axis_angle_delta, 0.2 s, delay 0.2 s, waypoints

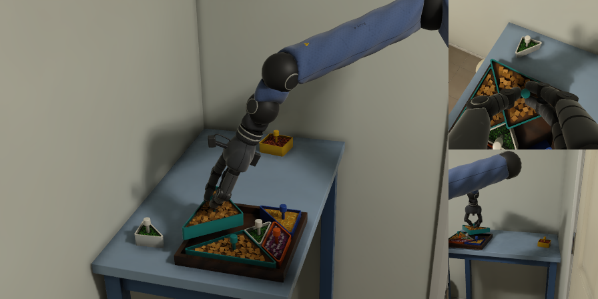R 889 -256 113, 42 19 -89, 41 -91 0, 5, tips 0 -14 176, 15 13 178, -15 14 178. Base. Camera 313 1020 931, 35 -83 -44, -93 -37 -4

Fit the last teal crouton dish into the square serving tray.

position: 0.0 0.2 -0.1; rotation: 0.82 -0.55 -0.12 0.2; gripper: 0.0; thumb: 0.0 1.3 -0.6; index: 0.0 -0.9 -0.3; middle: 0.0 -1.0 -0.4
base: 0.0 0.1 0.0
